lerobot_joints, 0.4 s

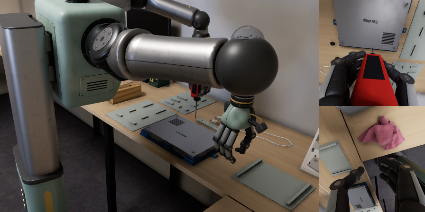R joints 139 78 -137 134 -84 6 -37, 356 -379 1032, 0 -1 -100, -100 0 0, 36, tips 0 -28 145, 23 26 146, 0 26 147, -23 26 147. L joints 101 21 -113 81 -72 13 74, 599 126 982, 1 -2 -100, -24 97 -2, 35, tips 0 28 144, 23 -23 146, 0 -25 146, -23 -21 146. Torso joints 800. Base. Camera -230 -948 1532, 46 78 -42, 87 -50 2
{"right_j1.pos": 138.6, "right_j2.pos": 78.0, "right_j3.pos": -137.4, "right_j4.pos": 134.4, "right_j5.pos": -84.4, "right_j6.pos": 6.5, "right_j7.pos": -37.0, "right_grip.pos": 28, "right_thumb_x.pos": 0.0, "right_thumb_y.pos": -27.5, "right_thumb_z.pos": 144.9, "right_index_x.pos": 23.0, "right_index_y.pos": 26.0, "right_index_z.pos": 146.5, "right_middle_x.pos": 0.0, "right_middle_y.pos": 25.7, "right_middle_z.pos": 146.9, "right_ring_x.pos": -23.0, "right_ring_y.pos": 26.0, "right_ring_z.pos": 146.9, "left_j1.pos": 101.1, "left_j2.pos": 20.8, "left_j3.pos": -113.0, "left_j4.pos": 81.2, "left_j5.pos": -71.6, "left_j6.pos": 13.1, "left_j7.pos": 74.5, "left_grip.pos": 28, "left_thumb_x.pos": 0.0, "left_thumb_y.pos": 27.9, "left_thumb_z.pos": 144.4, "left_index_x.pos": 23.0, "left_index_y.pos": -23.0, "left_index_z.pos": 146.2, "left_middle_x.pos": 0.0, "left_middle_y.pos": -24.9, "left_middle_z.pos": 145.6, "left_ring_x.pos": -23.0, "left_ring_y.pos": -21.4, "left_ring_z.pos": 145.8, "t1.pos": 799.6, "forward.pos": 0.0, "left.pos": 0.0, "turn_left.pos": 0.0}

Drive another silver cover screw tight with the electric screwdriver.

{"right_j1.pos": 138.6, "right_j2.pos": 78.1, "right_j3.pos": -137.5, "right_j4.pos": 134.5, "right_j5.pos": -84.4, "right_j6.pos": 6.4, "right_j7.pos": -37.0, "right_grip.pos": 28, "right_thumb_x.pos": 0.0, "right_thumb_y.pos": -27.7, "right_thumb_z.pos": 144.7, "right_index_x.pos": 23.0, "right_index_y.pos": 25.7, "right_index_z.pos": 146.4, "right_middle_x.pos": 0.0, "right_middle_y.pos": 25.4, "right_middle_z.pos": 146.9, "right_ring_x.pos": -23.0, "right_ring_y.pos": 25.9, "right_ring_z.pos": 146.9, "left_j1.pos": 99.2, "left_j2.pos": 6.1, "left_j3.pos": -112.5, "left_j4.pos": 67.1, "left_j5.pos": -72.2, "left_j6.pos": 16.6, "left_j7.pos": 75.8, "left_grip.pos": 16, "left_thumb_x.pos": 0.0, "left_thumb_y.pos": -10.2, "left_thumb_z.pos": 125.4, "left_index_x.pos": 23.0, "left_index_y.pos": -2.1, "left_index_z.pos": 139.2, "left_middle_x.pos": 0.0, "left_middle_y.pos": 0.0, "left_middle_z.pos": 135.7, "left_ring_x.pos": -23.0, "left_ring_y.pos": -1.9, "left_ring_z.pos": 138.2, "t1.pos": 799.9, "forward.pos": 0.0, "left.pos": 0.0, "turn_left.pos": 0.0}
